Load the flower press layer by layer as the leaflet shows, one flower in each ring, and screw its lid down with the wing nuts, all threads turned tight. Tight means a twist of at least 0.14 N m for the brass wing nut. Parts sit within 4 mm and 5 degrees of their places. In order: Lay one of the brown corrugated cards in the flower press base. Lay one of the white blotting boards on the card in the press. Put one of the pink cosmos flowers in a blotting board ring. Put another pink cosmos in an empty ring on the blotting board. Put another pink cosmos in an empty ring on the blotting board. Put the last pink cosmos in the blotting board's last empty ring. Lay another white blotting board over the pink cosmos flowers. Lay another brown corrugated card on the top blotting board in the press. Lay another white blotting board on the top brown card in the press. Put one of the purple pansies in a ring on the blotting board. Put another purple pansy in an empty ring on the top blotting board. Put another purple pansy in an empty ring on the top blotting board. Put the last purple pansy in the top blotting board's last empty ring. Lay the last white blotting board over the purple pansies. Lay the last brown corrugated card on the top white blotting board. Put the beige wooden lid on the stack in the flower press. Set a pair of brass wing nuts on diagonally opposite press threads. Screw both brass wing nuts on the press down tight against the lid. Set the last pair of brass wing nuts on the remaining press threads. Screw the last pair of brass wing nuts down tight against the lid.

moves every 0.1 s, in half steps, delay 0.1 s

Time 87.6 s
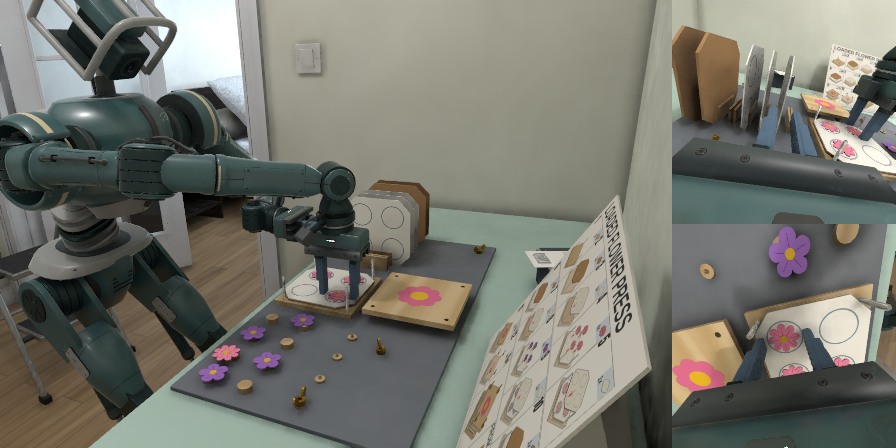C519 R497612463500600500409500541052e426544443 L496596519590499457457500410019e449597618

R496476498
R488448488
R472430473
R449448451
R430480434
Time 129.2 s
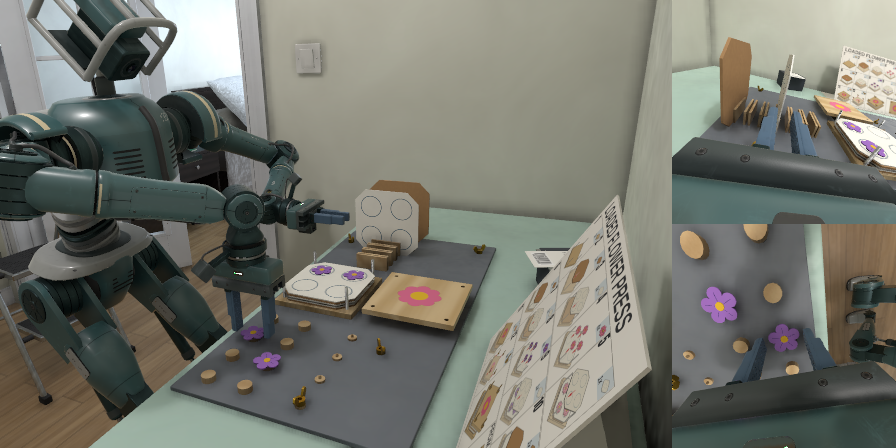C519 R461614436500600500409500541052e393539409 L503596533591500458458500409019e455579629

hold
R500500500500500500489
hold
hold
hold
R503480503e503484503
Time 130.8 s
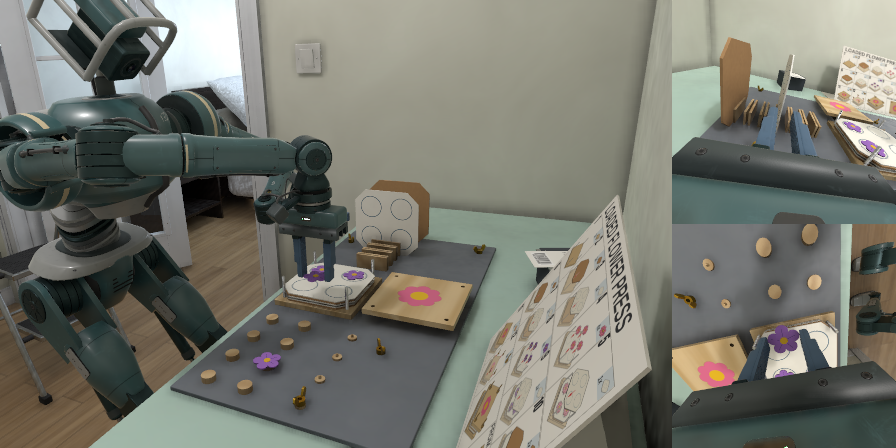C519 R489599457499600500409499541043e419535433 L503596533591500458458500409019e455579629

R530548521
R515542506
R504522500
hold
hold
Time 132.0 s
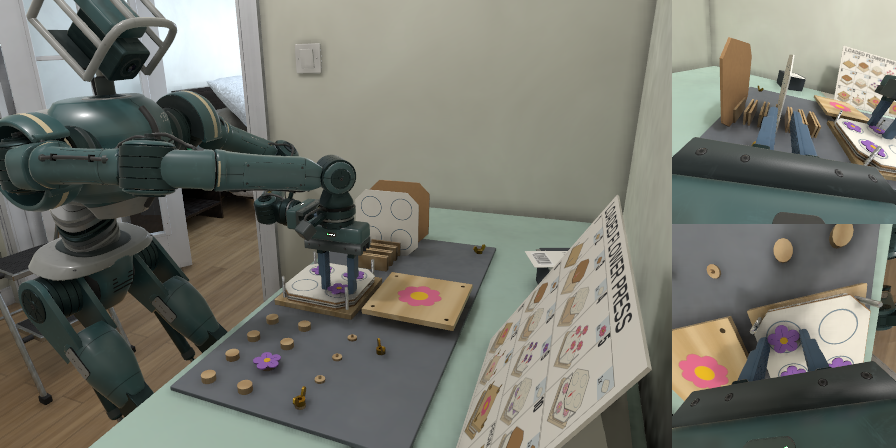C519 R498609463500600500409500541043e426542443 L503596533591500458458500409019e455579629

hold
hold
R500498500
R500490500
R499478497
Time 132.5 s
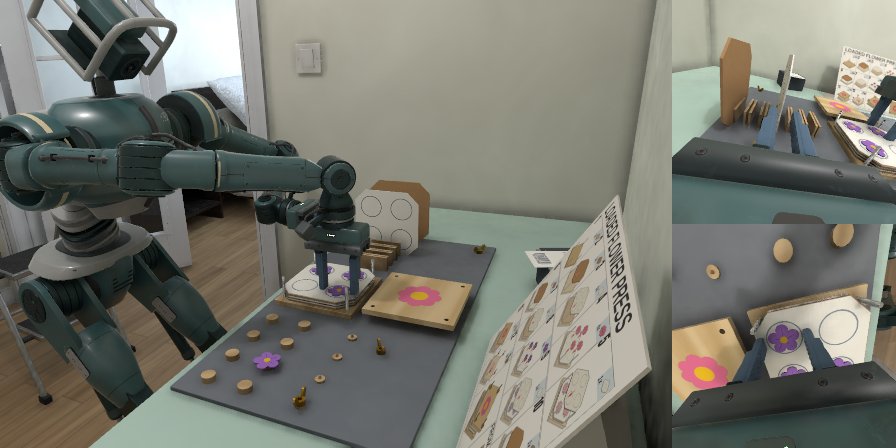C519 R497609463500600499409500541052e426542443 L503596533591500458458500409019e455579629

R490458483
R477446462
R462460439
R454486423e456482434
R453498416e451486436
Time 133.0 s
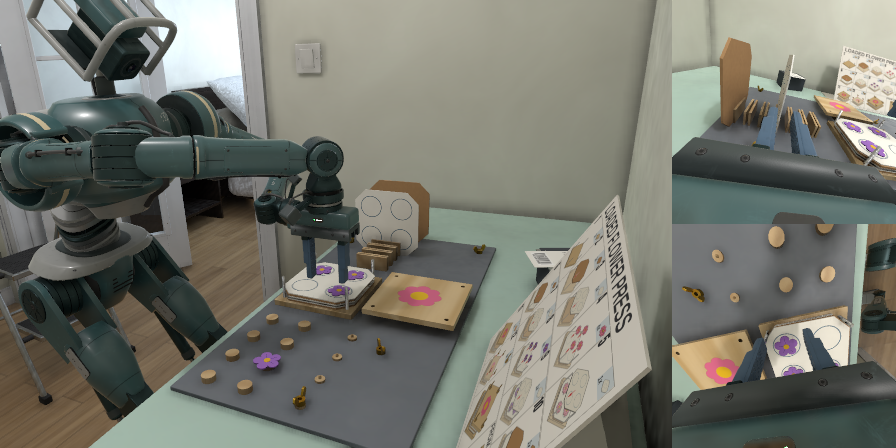C519 R491599452500600499409500541052e420537435 L503596533591500457457500409019e455579629

R451500415
R451504415
R453508416
R452518417
R453528420
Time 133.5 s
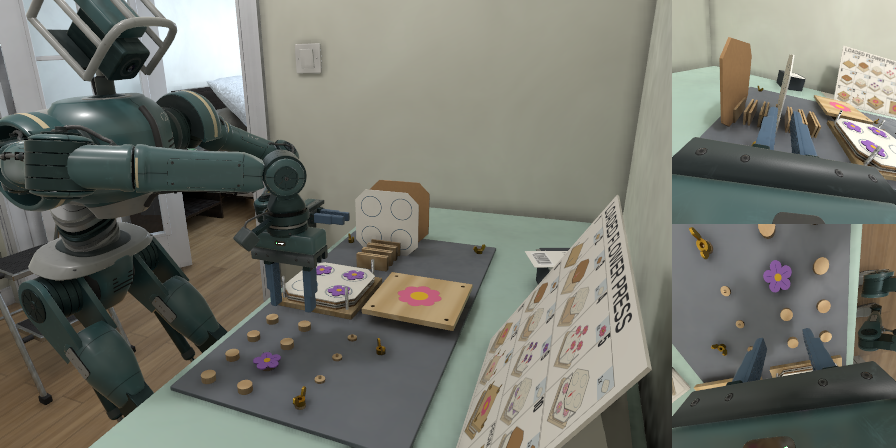C519 R478600429500600500409500541052e406535418 L503596533591500457457500409019e455579629

R460538429
R468538446
R483524469
R494508489
hold
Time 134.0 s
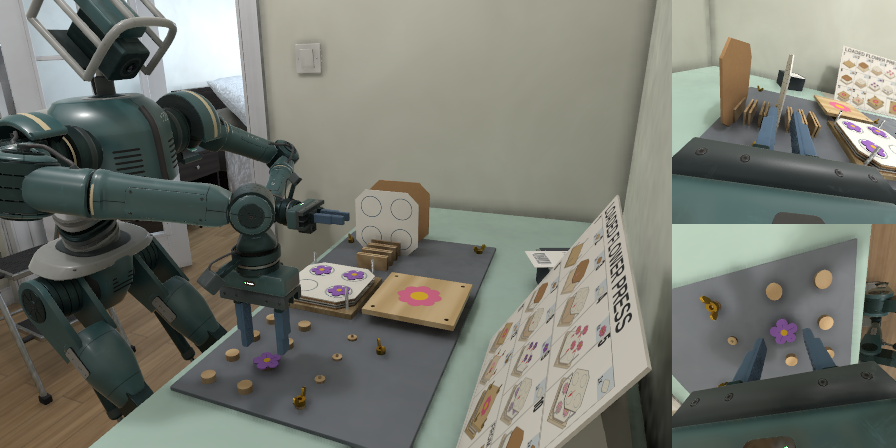C519 R470608415500600500409500541052e396539411 L503596533591500458458500409019e455579629

hold
R502514501
R502528501502502501500
R500530500
R500522500500500500500
R499512502
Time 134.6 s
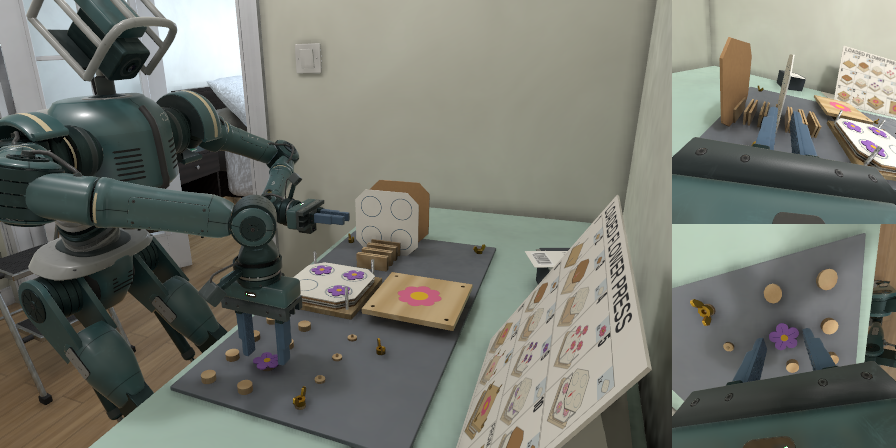C519 R470613415499600500409499542052e396541411 L503596533591500458458500409019e455579629

hold
R500500500
R501500498500500500490
hold
hold
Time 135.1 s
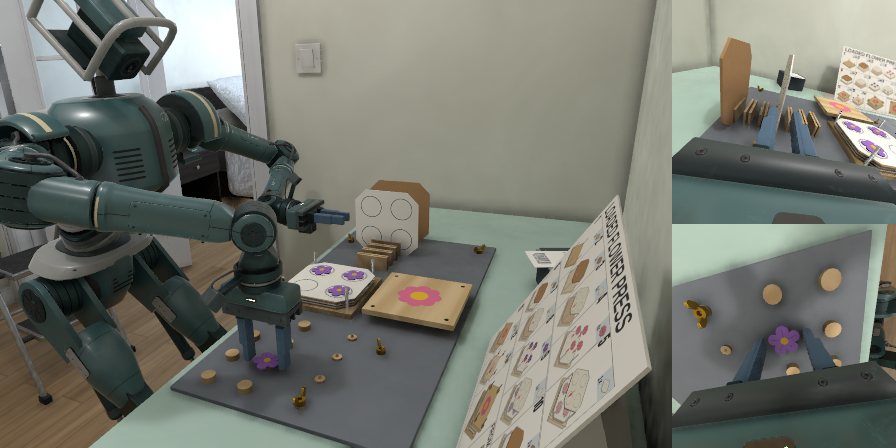C519 R470615415499600500409499542048e396542411 L503596533591500458458500409019e455579629

hold
R501494503500500500497
R502466512
R503436523500500500496e498462504
R509428547500500500509
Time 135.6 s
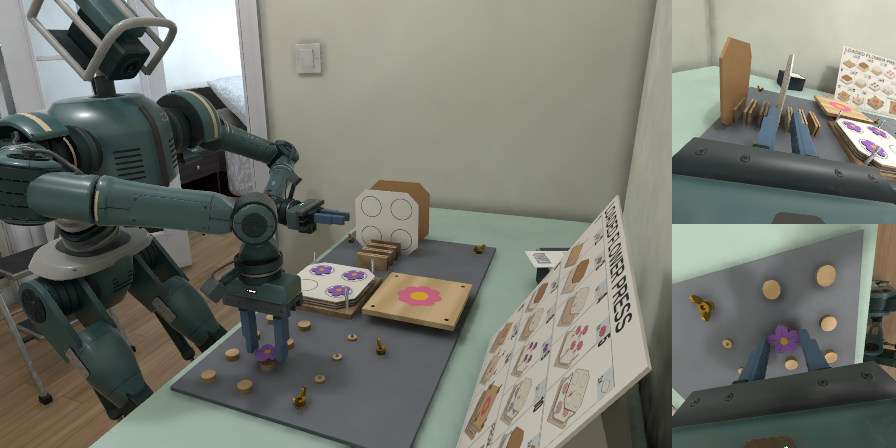C519 R470610417500600500409499542042e396541411 L503596533591500458458500409019e455579629

R514438571
R518464587
R520488599
R522500604
R522502604
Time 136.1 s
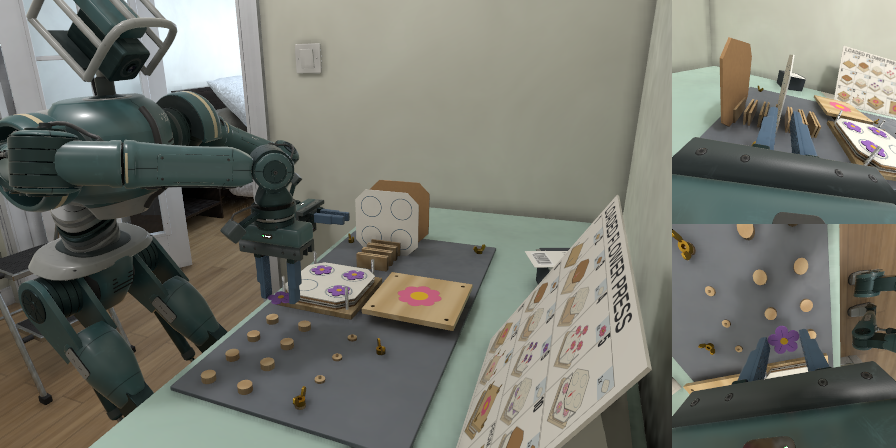C519 R475599439499600500409499542042e402533416 L503596533591500458458500409019e455579629

R522502604
R523502602
R520514593e545498549
R516532576
R511544548
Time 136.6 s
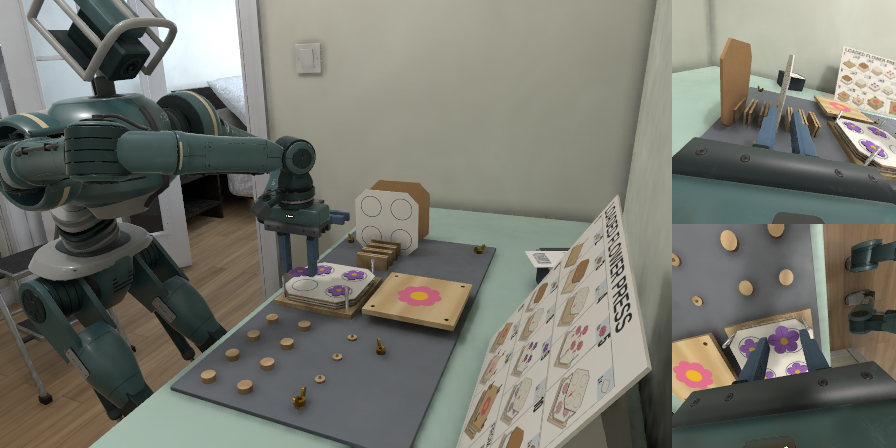C519 R480601466499600500409499542043e415533428 L503596533591500458458500409019e455579629

R504548521
R502530505
hold
hold
hold
R500500500
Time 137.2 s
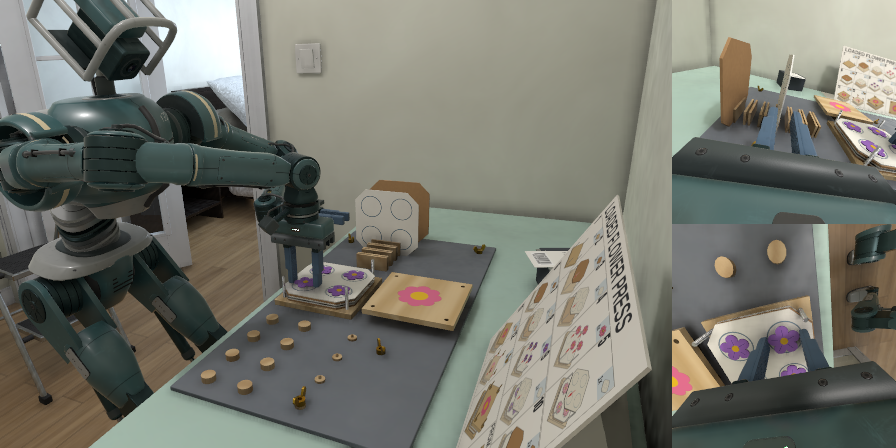C519 R481609470499600500409499542043e418537432 L503596533591500458458500409019e455579629

L503500499
R498502499 L518500494
L535500489
R499502497 L538500486500498500500
R500502500 L531502487
R500502500 L516500492
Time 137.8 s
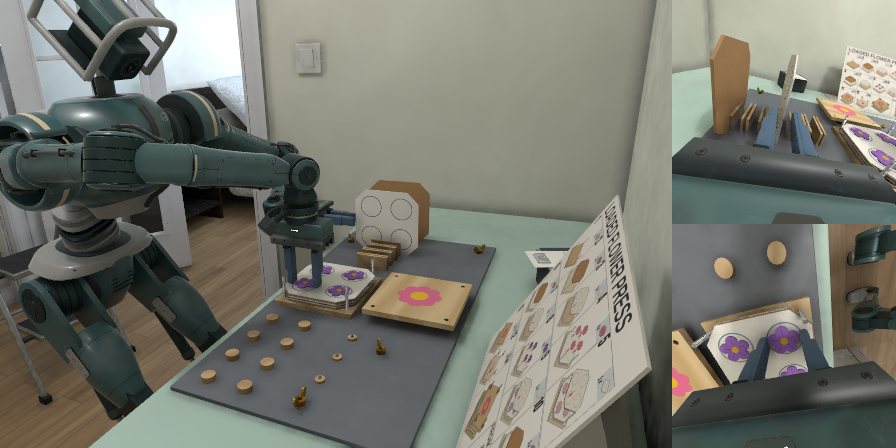C519 R481609470499600500409499542043e418537432 L510596530591500458458500409019e457579627

hold
L500500500
R500500500500500500510 L500500500502500501481
hold
hold
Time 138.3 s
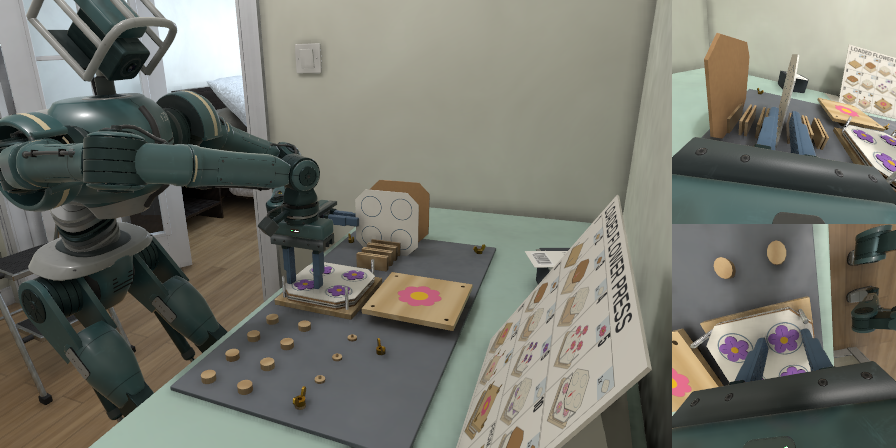C519 R481609470499600500409499542052e418537432 L511596530591501458458500409012e458580626

hold
R500498500 L497494501
R500490500 L484466507
R499478497 L473438513497500501500
R496454488 L473440513494500504500
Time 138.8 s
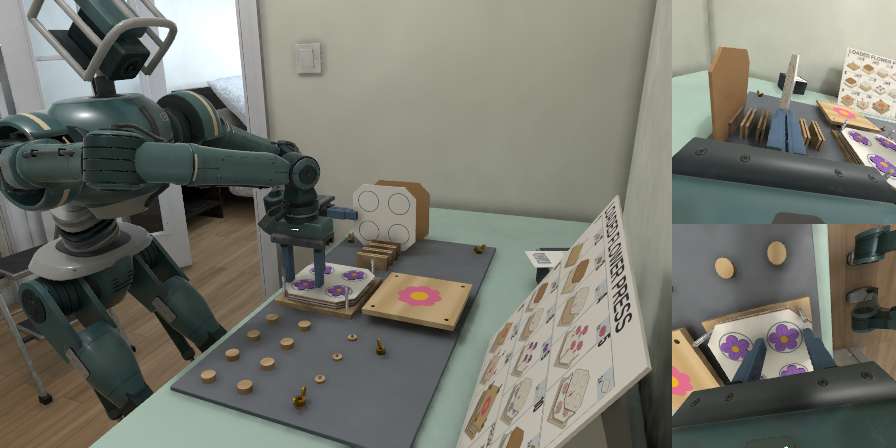C519 R481608470499600500409499542053e418537432 L509591531591501458458500409001e458578627

R494440472 L482458506489498506500e504482506
R486456444 L491472501481494514500
R482482419 L494482498475492520500
R480496407 L494486498469492522500
R480498407 L496486498469492522500
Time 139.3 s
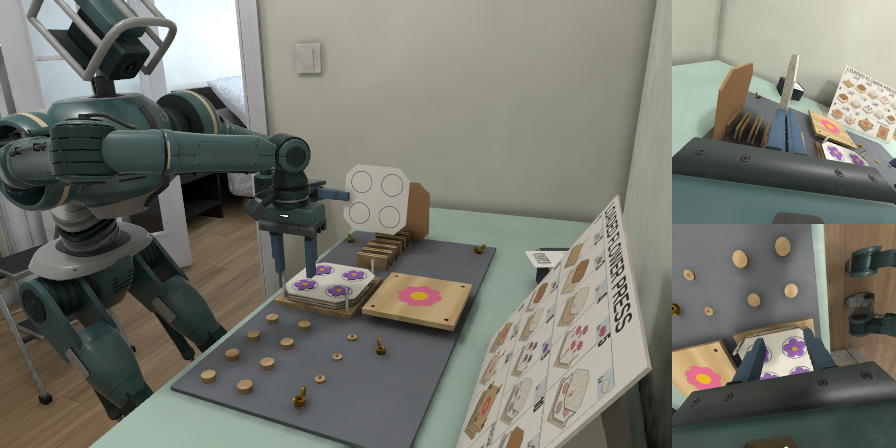C519 R478598456500600500409499542053e412532425 L505582532592506462464480409001e459575628

R479500405 L496486498469490522500
R479500405 L495486496469490522500
R478500407 L495486496471492523500
R480500407 L494488498472492521500
R479500414e470502479 L496492498482496512500
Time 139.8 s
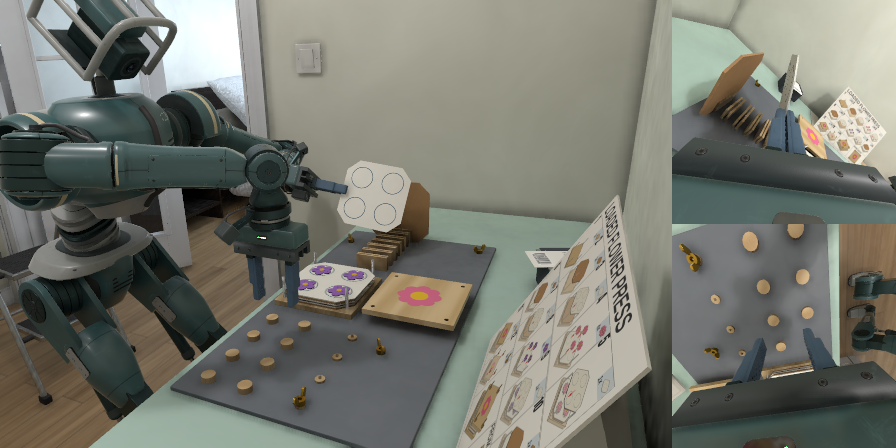C519 R472598430499600500409499542053e400534414 L503578531593516467479449417001e460578624

R484500424e476498486
R490500455 L500500500500500500500
R497500486
hold
hold
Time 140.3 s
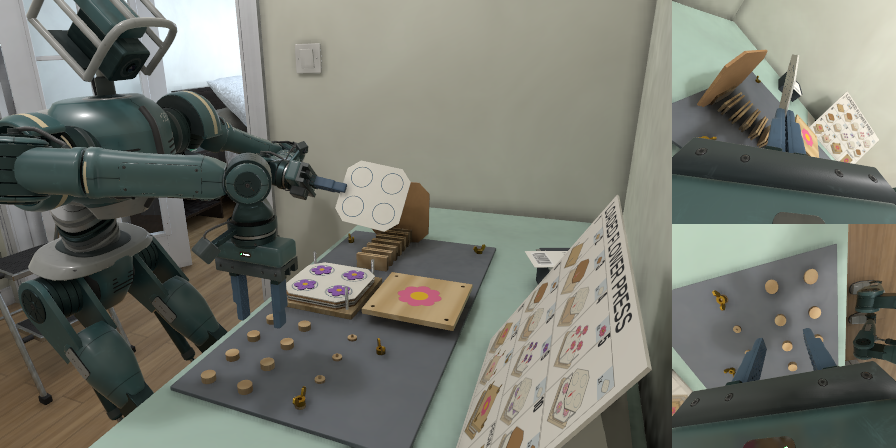C519 R469598416499600500409499542053e394534411 L503578531593517467482444419001e461578623

L487502475488496508500
L475506451478494517500e521538433
L468508441475492520500e520542420
L467508443474492522500
L467510443472492521500
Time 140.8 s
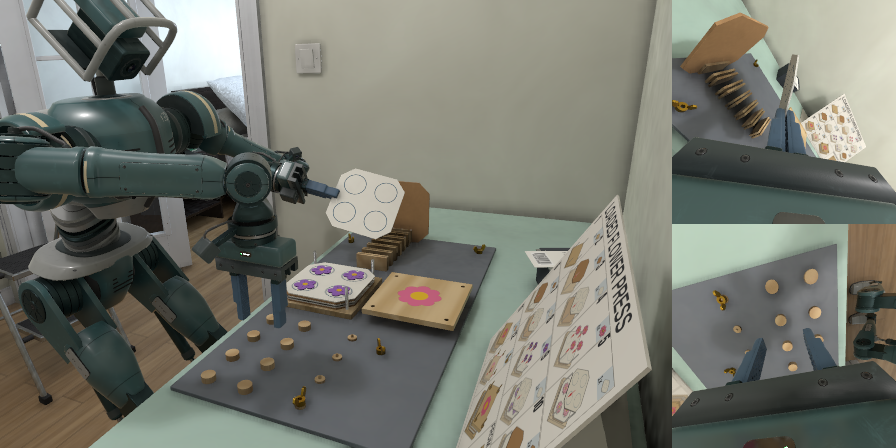C519 R469598417499600500409499542053e395534411 L497579521592523468493430429001e464585611

L468510441473492519500
L468510441475492520500
L468508441475494520500
L468508441473494519500
L468508441473492519500
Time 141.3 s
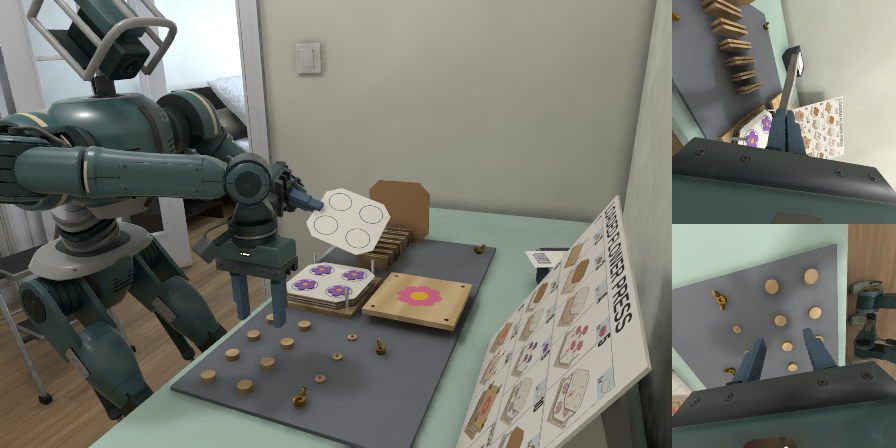C519 R469598417499600500409499542053e395534411 L489582505589532467512415449001e463596588

L466508441475492520500
L468508441475494520500
L472514443475494520500
L477522445475494518500
L484528450479494515500
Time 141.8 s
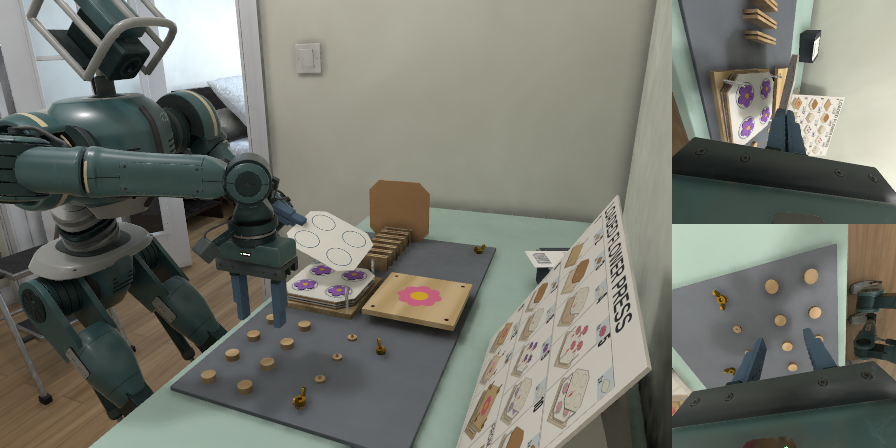C519 R469598417499600500409499542053e395534411 L480585488584541464532409472001e455603569

L492532458485496511500
L497520477491498505500
L499508493
hold
hold
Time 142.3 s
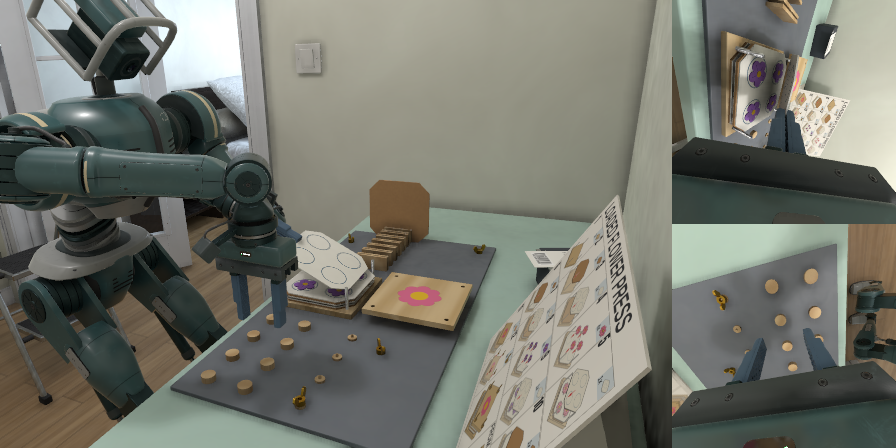C519 R469598417499600500409499542053e395534411 L479590481582543463539410482001e450606563

L509506495500502500500
L515514491501504498500
L514514493
L509512495500502500513
L505506498
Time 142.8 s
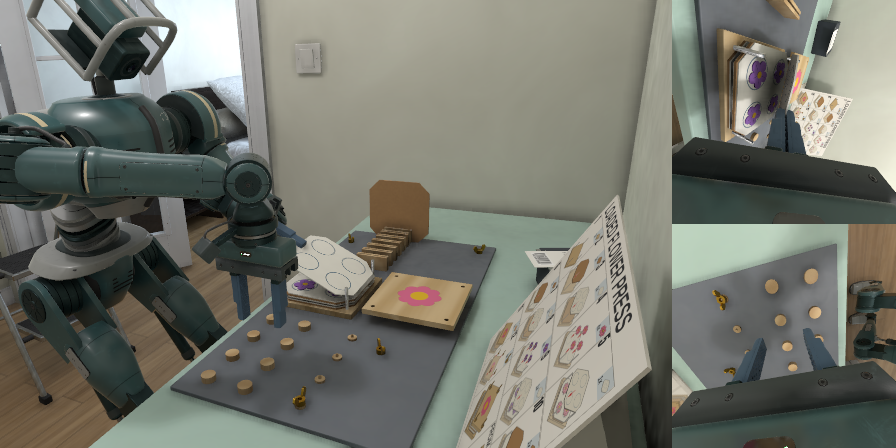C519 R469598417499600500409499542053e395534411 L481593480582542461538409481001e450606565

L503502499
hold
L498502499
L495514502
L492530503
L491536505
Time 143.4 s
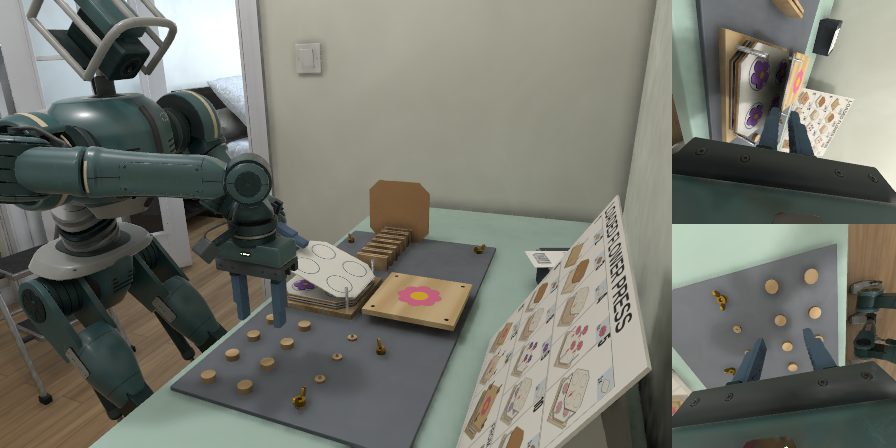C519 R469598417499600500409499542053e395534411 L481595480582542461538409481014e450606566

L490536504
L492528503
L489520506
L473504517e496506514
L461490531501500498500e497506518
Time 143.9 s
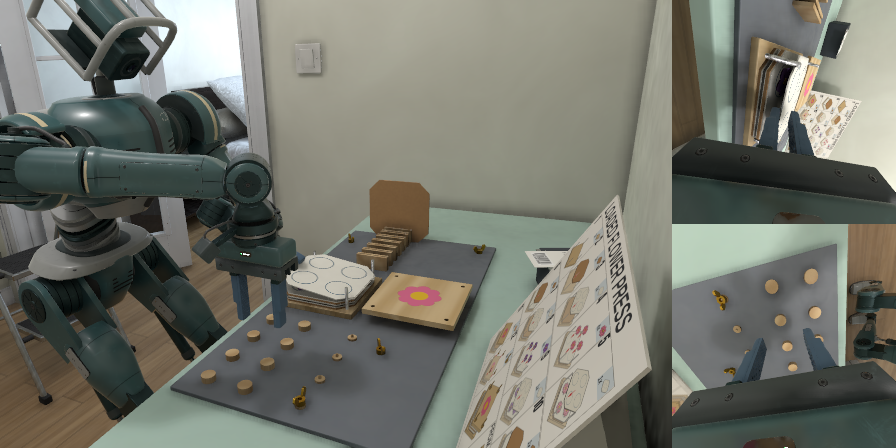C519 R469598417499600500409499542053e395534411 L479603481582542461538409481014e447609570

L473486545509502493500e506500528
L496488552519504486500e519492538
L514488556525506480500e527486546
L522488557528508479500
L525488556528508479500
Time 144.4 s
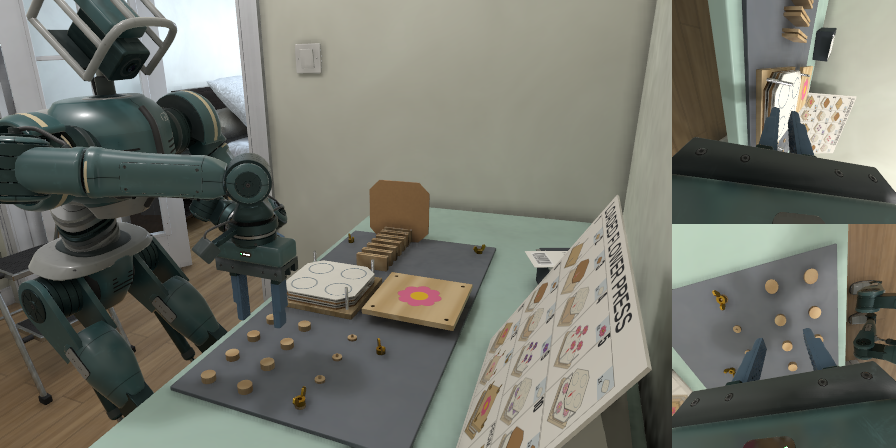C519 R469598417499600500409499542053e395534411 L474600493585539463528409469014e450608578

L527492555526508478505
L530494553526506478500
L532496552528506479500
L533496551528508479500
L533498551528508479500
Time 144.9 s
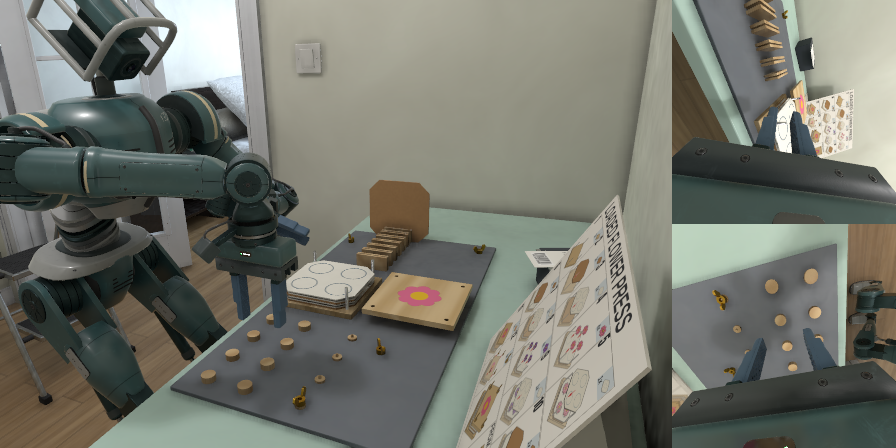C519 R469598417499600500409499542053e395534411 L482598508589530466507417445019e457601595

L535498551528506479500
L535498551526506478500
L533498551526508478500e506452565
L533500551528508479500e502450564
L534498549528508479500e495452559
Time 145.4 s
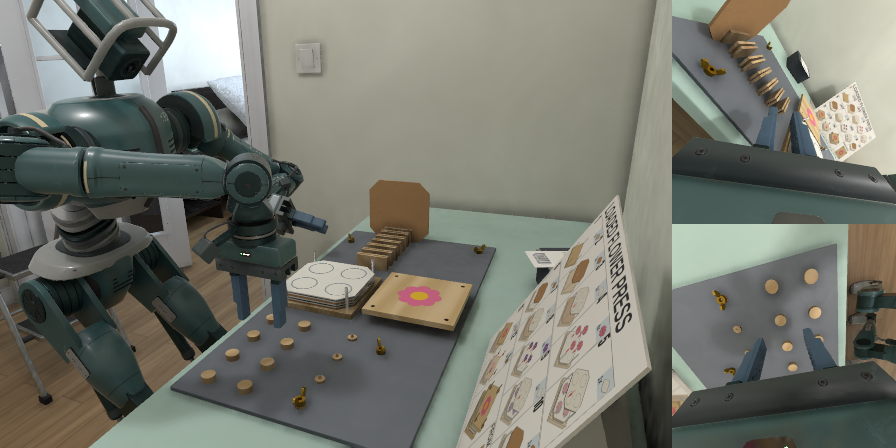C519 R469598417499600500409499542053e395534411 L491597522592521466487435425019e459590613

L534498549528508479500e491452559
L535498551529506477500
L535500551529506477500
L534500549528508479500
L531498550527508481500
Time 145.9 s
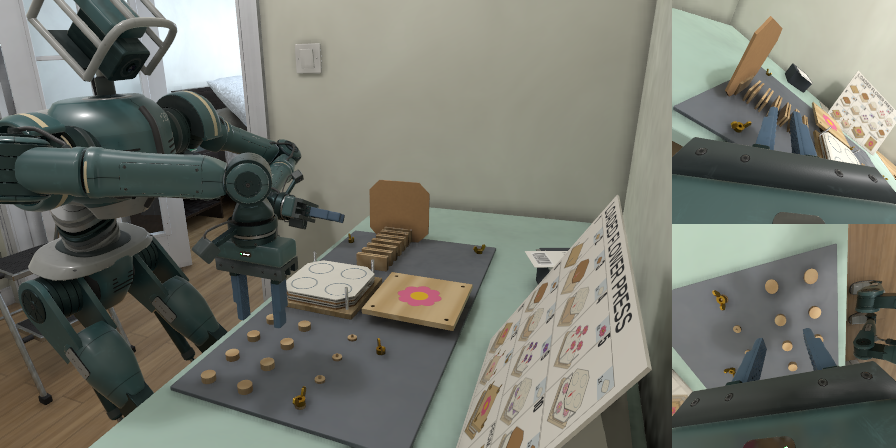C519 R469598417499600500409499542053e395534411 L501597536593511464471462412019e456577629

L531498550526508478500
L532498548526508478500
L532500548528508479500
L529500545525506480500
L518500529515504489500
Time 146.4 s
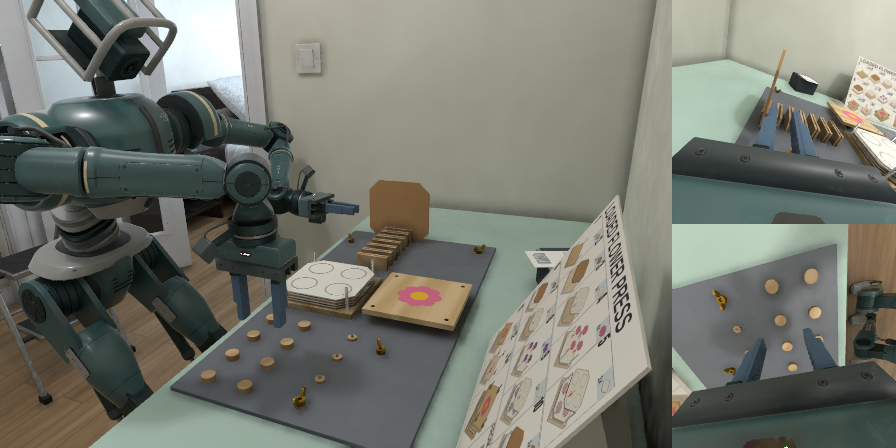C519 R469598417499600500409499542053e395534411 L510596550591502459459492409019e450565640

hold
hold
hold
hold
L518502494
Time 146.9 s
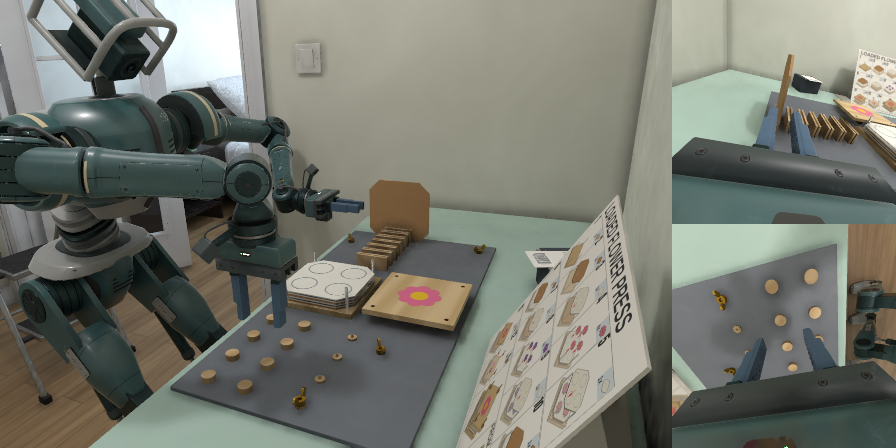C519 R469598417499600500409499542053e395534411 L512596553591501457457500409019e448563642

L535502489500498500500
L538500486
L531500487
L518500492
hold
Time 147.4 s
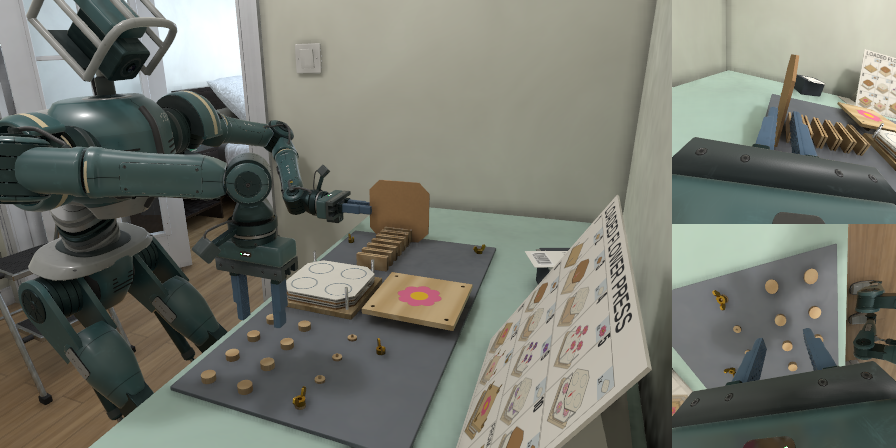C519 R469598417499600500409499542053e395534411 L520596550591501458458500409019e451565639

L500500500
L500500500500500500481
hold
hold
hold
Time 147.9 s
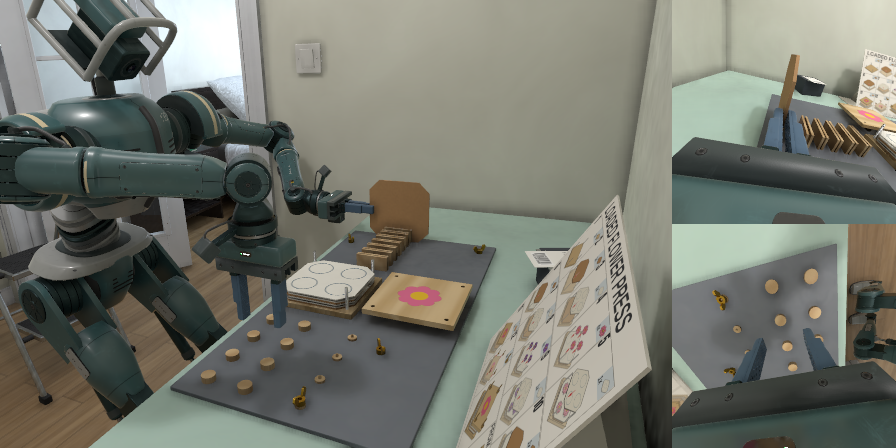C519 R469598417499600500409499542053e395534411 L521596550591501458458500409004e452566639

L497494501
L484466508
L471436512497498501500
L468438498491498505500
L470458479485496511500
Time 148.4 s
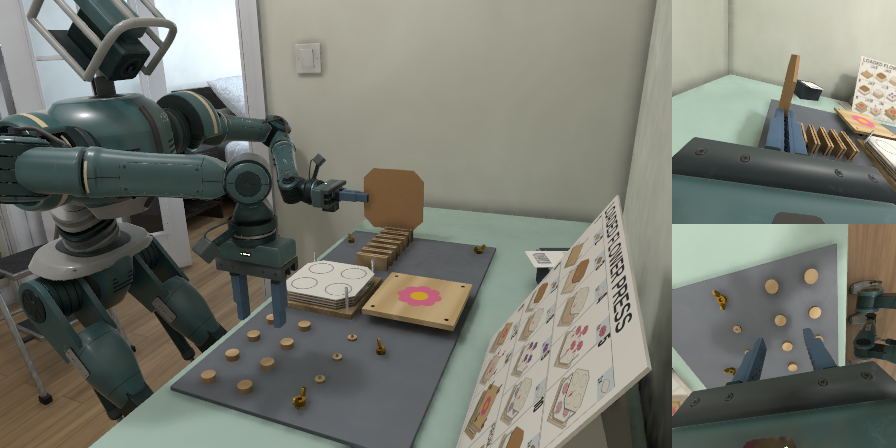C519 R469598417499600500409499542053e395534411 L516587552591501459459498409003e449561642

L470476462478494517500
L471484449473492519500e538528461
L473490445472492521500
L474490444471492523500
L471490445471492523500
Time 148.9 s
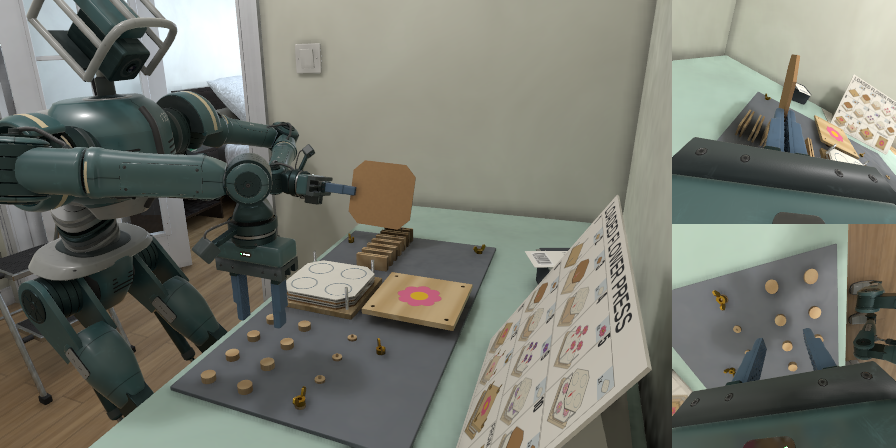C519 R469598417499600500409499542053e395534411 L508582540593508464467471410003e456566635

L471490445470492520500
L471490445470492520500
L471494445471492523500
L469496444471492523500
L469498444471492523500
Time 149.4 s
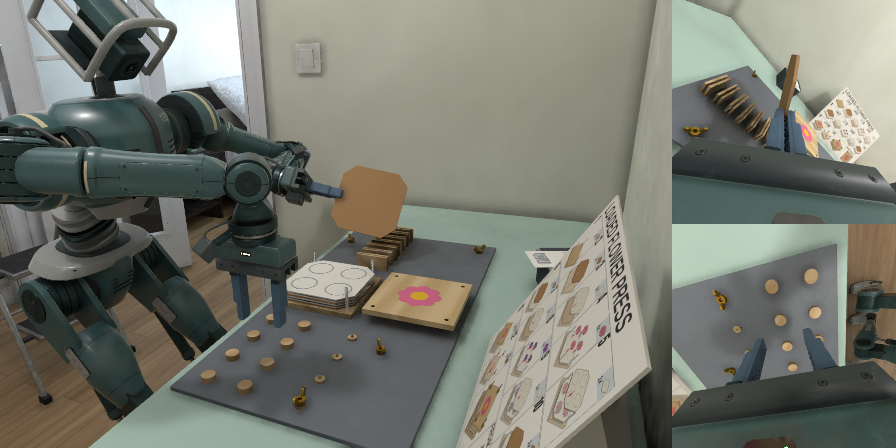C519 R469598417499600500409499542053e395534411 L500580524593518467483442420003e465577617

L471502445472492521500
L469504444472492521500
L467506443469490522500e501534418
L467506443469492522500
L467508443472492521500
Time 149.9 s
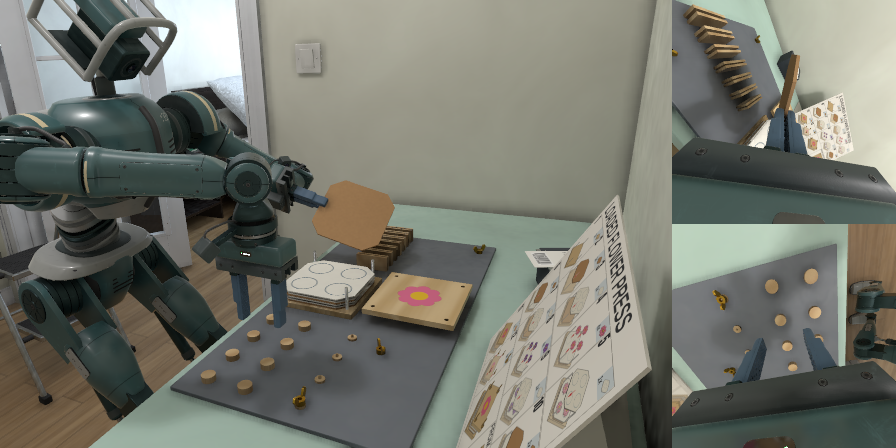C519 R469598417499600500409499542053e395534411 L491581509590529468504421439003e467588594

L467508443472492521500
L467508443471492523500
L469508444471492523500
L471512445472492521500
L474516444470492520500
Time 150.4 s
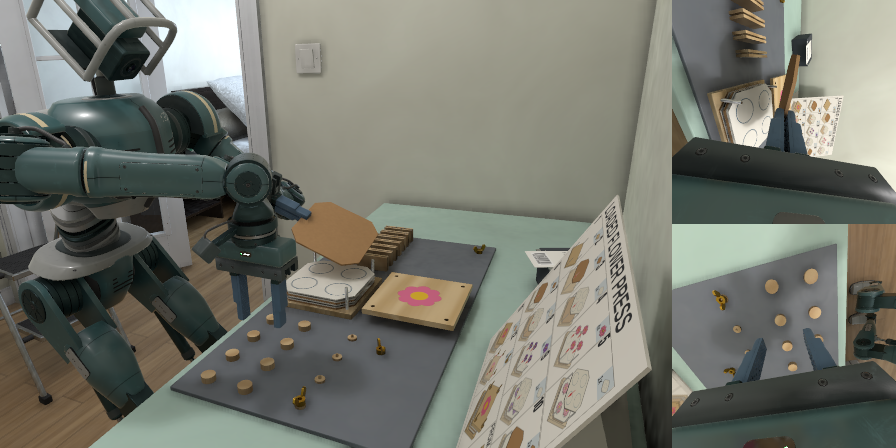C519 R469598417499600500409499542053e395534411 L482583493586538466526410464003e462597574

L482524445473494519500
L488528450479496515500
L495518470488498508500
L498506490
hold
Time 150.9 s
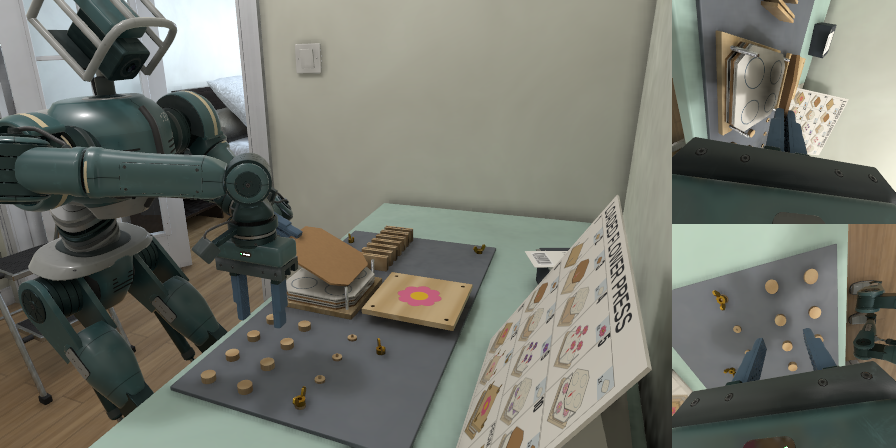C519 R469598417499600500409499542053e395534411 L479588481582543462539410482003e455602564

hold
L509508495
L515514489503500499500
L515514491
L509512495500502500511
L505508498
